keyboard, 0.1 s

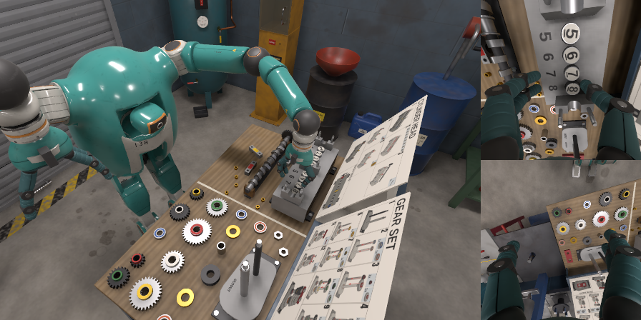R -337 424 347, 0 100 0, 69 -1 73, 126, tips 0 -75 146, 12 74 147, -12 74 147. L 188 682 619, 0 100 3, 77 2 -64, 60, tips 0 39 145, 12 -38 146, -12 -39 146. Base. Camera 1629, 1 70 72, 100 -1 0

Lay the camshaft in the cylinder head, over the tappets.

L> a6 f1 w23 q1 z4
